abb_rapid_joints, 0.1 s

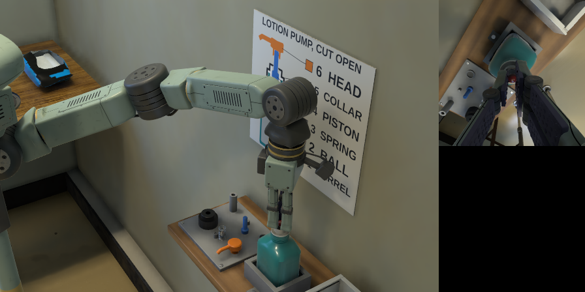R joints 44 110 85 55 76 105 -28, 406 -605 168, 0 0 -100, -96 -28 0, 9. Torso joints 570. Camera -367 -1035 871, 68 51 -53, 60 -80 0
MoveAbsJ [44.1,109.7,85.2,55.1,76.2,105.1,-28.4], vmax, fine, tool0;
g_MoveTo 8.6;
Set_torso [569.8];

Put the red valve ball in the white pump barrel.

g_MoveTo 27.8;
